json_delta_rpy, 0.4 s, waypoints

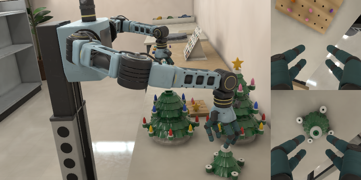R 554 -294 891, 0 0 -100, 66 -75 0, 45, tips 19 -31 131, 19 30 131, -19 30 130, -19 -31 131. L 342 365 966, 0 0 -100, -86 -51 0, 45, tips 19 31 131, 19 -31 131, -19 -30 131, -19 30 131. Base. Camera 388 -1173 1406, -13 93 -33, 99 11 -9

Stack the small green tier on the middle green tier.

{"right": {"position": {"x": 0.9, "y": -0.5, "z": -38.3}, "rotation": {"roll": 0.0, "pitch": 0.0, "yaw": -0.5}, "thumb": {"thumb_x": 0.0, "thumb_y": -0.4, "thumb_z": -0.1}, "index": {"index_x": 0.0, "index_y": 0.1, "index_z": -0.1}, "middle": {"middle_x": 0.0, "middle_y": 0.1, "middle_z": -0.1}, "ring": {"ring_x": 0.0, "ring_y": -0.1, "ring_z": -0.1}}, "left": {"position": {"x": 0.3, "y": 0.0, "z": -0.1}, "thumb": {"thumb_x": 0.0, "thumb_y": -0.1, "thumb_z": 0.0}, "index": {"index_x": 0.0, "index_y": -0.1, "index_z": -0.1}, "middle": {"middle_x": 0.0, "middle_y": 0.1, "middle_z": 0.1}, "ring": {"ring_x": 0.0, "ring_y": -0.8, "ring_z": 0.5}}, "base": {"forward": 0.2, "left": 0.1, "turn_left": 0.0}}
